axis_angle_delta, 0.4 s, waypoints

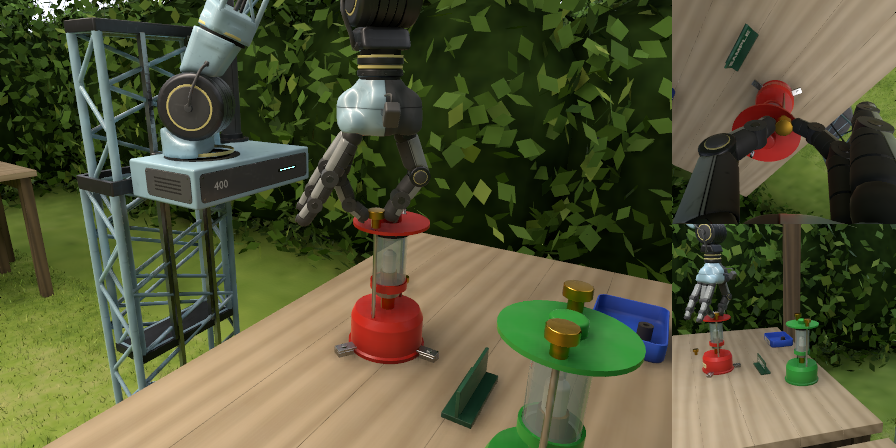R 562 -119 243, 0 1 -100, -82 -58 0, 18, tips 0 -22 175, 30 102 174, 0 19 178, -30 104 172. Camera 876 -686 426, -53 79 -31, 83 56 0

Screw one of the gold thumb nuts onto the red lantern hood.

position: -0.1 0.2 0.0; rotation: 0.00 0.01 -1.00 38.4; gripper: 1.9; thumb: 0.0 -0.1 0.0; index: 0.0 0.0 -0.1; middle: 0.0 0.1 0.0; ring: 0.0 0.0 0.0
